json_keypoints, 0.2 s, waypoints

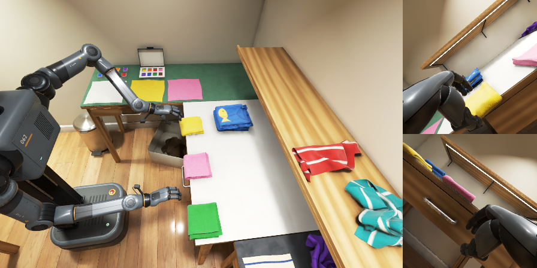R 628 -169 728, 64 7 -77, 76 9 64, 32, tips 17 22 124, 26 71 125, 6 71 125, -15 71 121. L 664 230 874, 52 -3 -85, -85 5 -52, 60, tips 17 -8 124, 27 -85 124, 6 -85 124, -16 -85 121. Base. Camera 656 -577 1721, 14 62 -77, 99 -15 5
{"right": {"points": [551.6, -177.2, 819.9, 608.2, -171.0, 711.1, 648.1, -166.2, 744.8], "thumb": [17.0, 22.2, 123.6], "index": [25.7, 71.3, 124.7], "middle": [5.6, 70.9, 124.8], "ring": [-14.7, 71.2, 121.0]}, "left": {"points": [601.4, 233.9, 976.7, 629.7, 232.4, 853.4, 697.8, 228.0, 895.1], "thumb": [16.8, -8.2, 123.5], "index": [27.0, -84.9, 124.3], "middle": [5.6, -84.6, 124.5], "ring": [-16.0, -85.0, 121.1]}, "base": [0.0, 0.0, 0.000]}

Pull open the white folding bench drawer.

{"right": {"points": [553.6, -167.6, 833.6, 612.1, -160.6, 726.4, 648.4, -156.3, 757.1], "thumb": [17.0, 23.2, 123.6], "index": [25.8, 70.3, 124.7], "middle": [5.6, 69.9, 124.8], "ring": [-15.2, 70.7, 121.1]}, "left": {"points": [601.4, 233.7, 976.4, 629.8, 232.2, 853.2, 697.8, 227.8, 894.8], "thumb": [16.7, -8.6, 123.5], "middle": [5.6, -84.5, 124.5], "ring": [-15.6, -85.2, 121.1]}, "base": [-0.2, 0.0, 0.000]}
